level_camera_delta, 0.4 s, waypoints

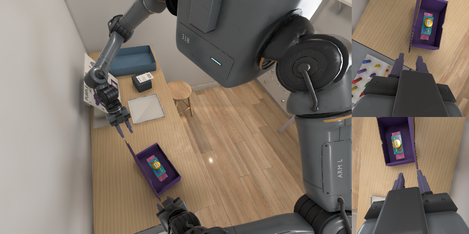R -202 719 408, 28 88 -39, -81 0 -58, 36. L -1 724 95, -30 86 41, 81 0 58, 35. Base. Camera 930, 5 81 58, 100 -6 0

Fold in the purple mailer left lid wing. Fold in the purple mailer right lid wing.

R484507493498500499497 L500500500 B500500500
